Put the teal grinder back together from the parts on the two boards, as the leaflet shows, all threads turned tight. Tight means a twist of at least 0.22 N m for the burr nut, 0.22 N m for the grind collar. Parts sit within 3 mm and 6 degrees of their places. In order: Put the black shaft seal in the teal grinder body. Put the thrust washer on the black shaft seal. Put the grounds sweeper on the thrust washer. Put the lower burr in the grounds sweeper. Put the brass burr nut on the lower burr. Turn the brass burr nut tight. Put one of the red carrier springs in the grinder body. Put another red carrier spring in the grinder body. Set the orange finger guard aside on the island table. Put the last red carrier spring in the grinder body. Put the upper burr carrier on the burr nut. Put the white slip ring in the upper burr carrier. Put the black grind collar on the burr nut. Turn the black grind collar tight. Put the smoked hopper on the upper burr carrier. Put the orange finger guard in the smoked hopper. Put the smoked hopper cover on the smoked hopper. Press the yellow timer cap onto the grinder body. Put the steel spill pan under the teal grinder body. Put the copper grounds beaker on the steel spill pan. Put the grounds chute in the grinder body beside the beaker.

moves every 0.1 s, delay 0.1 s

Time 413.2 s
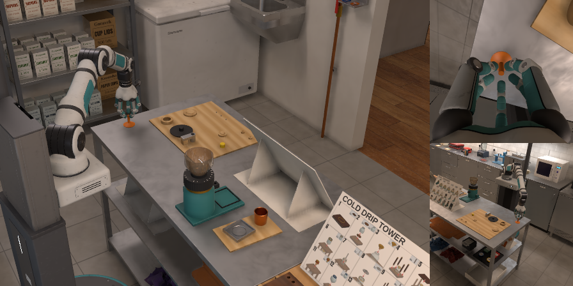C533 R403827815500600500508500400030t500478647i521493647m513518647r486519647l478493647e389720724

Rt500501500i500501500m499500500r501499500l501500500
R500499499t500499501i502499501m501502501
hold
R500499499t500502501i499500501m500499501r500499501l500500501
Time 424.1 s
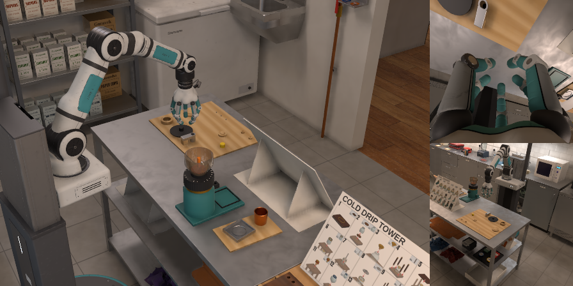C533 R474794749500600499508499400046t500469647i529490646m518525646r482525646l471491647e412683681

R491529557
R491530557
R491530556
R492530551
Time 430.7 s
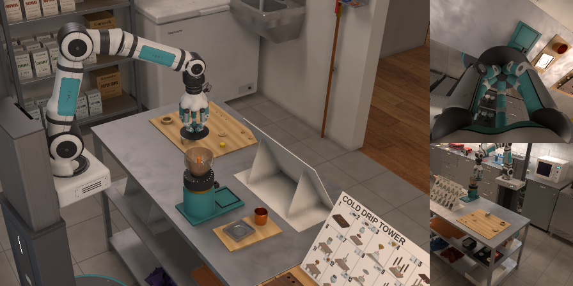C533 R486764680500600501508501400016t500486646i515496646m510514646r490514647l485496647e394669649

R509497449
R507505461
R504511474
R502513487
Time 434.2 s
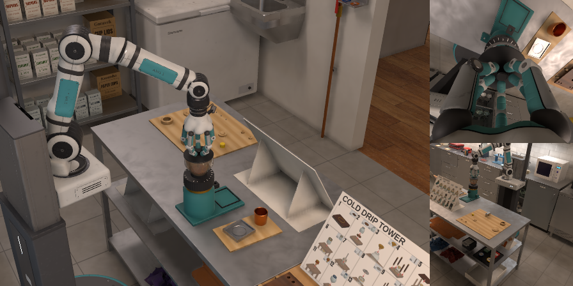C533 R490772656500600500508500400030t500478646i521493646m513519646r486519646l479494646e397669646

R500490499
R500484501t500496500i505499501m502502500r498503500l496499500
R500480504t500492500i508498501m505506500r495506500l493497500
R501483514500499500500t500489500i511497501m507508500r494508500l490496500
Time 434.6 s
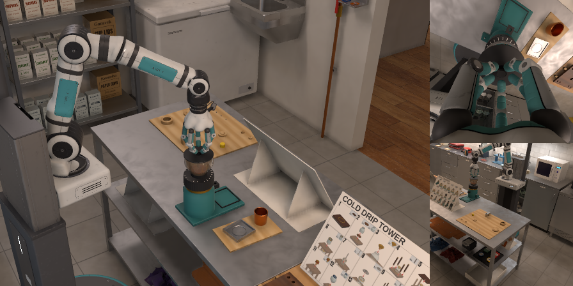C533 R490768656500600500508500400030t500477647i521493646m513519647r487519647l478493647e395669646

R504492529500498500500t500489500i511496500m507510500r493509500l489496500
R508502543500497500500t500490500i511496500m507509500r493509500l489497500
R510512554500496500500t500493500l492498500
R511519560499495500500
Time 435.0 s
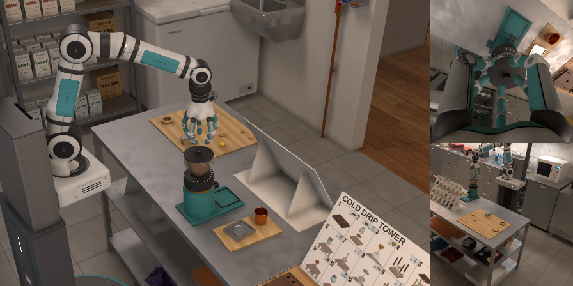C533 R492764668500600500511500401055t500464647i534489647m521529647r479528647l467489647e398669648

R511522562499494500500
R511524561500494500500
R510526560500493499500
R510528559500493499500
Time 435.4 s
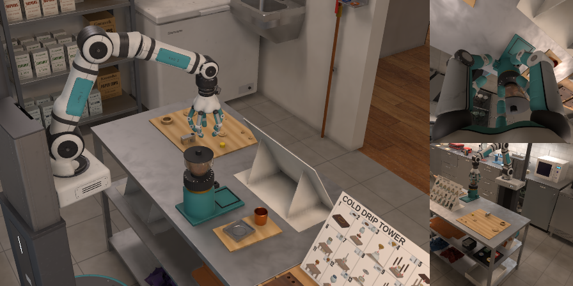C533 R497774695500600498519498402064t500460647i538487647m524532647r476532647l462488647e410674658

R510529559500493499500
R511531558500492499500
R511531558500492499500
R510532557500492499500
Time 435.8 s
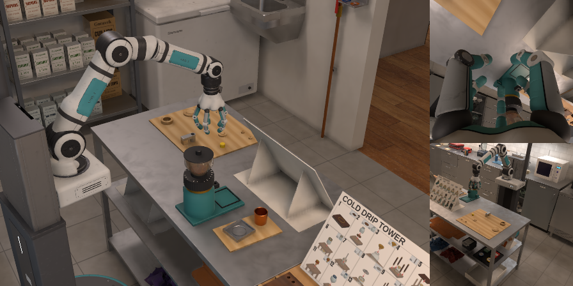C533 R501787722501600496530496405064t500460647i538487647m524532647r476532647l462488647e422685673

R510534556500492499500
R510535555500493499500
R510536554500494499500
R510537551501494499500
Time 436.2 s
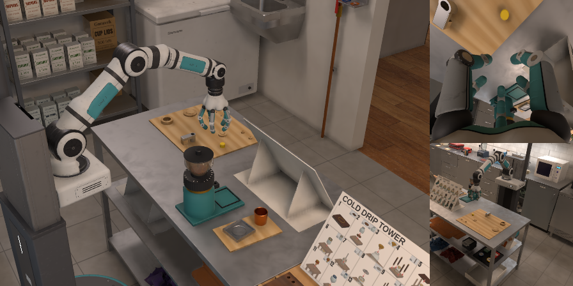C533 R506802747502600495540494409064t500460647i538487647m524532647r476532647l462488647e431703689

R509537545501495499500
R508534536501497499500
R506530526501498499500
R504523515
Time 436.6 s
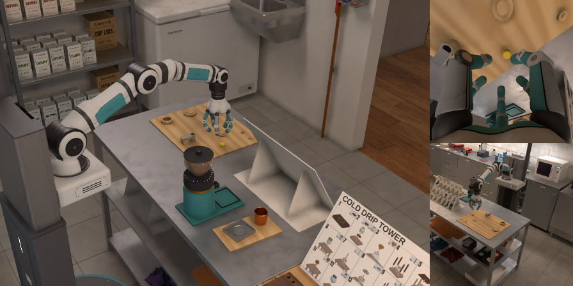C533 R509818768502600494547494412064t500460647i538487647m524532647r476532647l462488647e437728702

R502515506501499500500
R501508501
hold
hold
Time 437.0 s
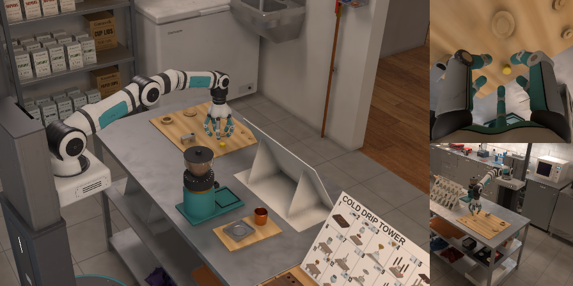C533 R510825772502600495548494412064t500460647i538487647m524532647r476532647l462488647e438739705

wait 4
R500498498
hold
hold
R499499498
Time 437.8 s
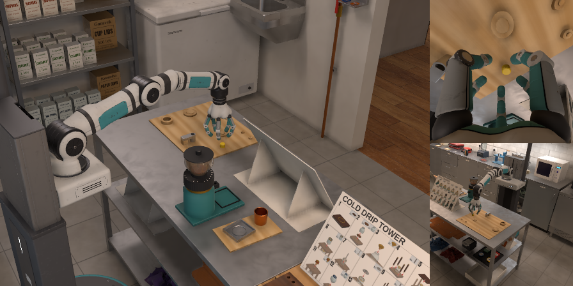C533 R511825772503600495548494412064t500460647i538487647m524532647r476532647l462488647e438739705

R499500498
R499504498
R499510498499500500500
R499514498
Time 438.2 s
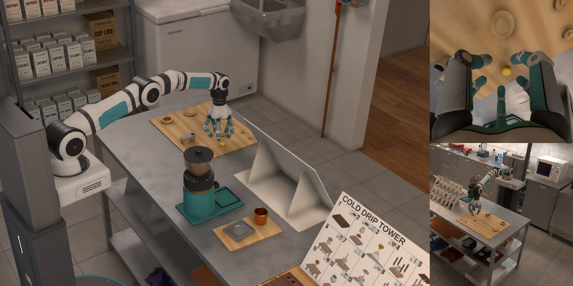C533 R511827772503600495548494412064t500460647i538487647m524532647r476532647l462488647e438739705

R499516499
R499515498
R499511498
R500508498
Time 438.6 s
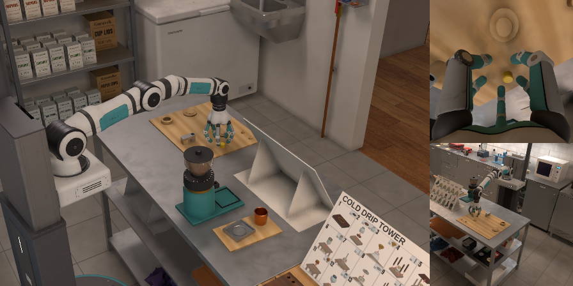C533 R510834772503600494548493413064t500460647i538487647m524532647r476532647l462488647e439744706

R500505499
hold
hold
R499499498t500502500i498501500m498498500r502498500l502501500
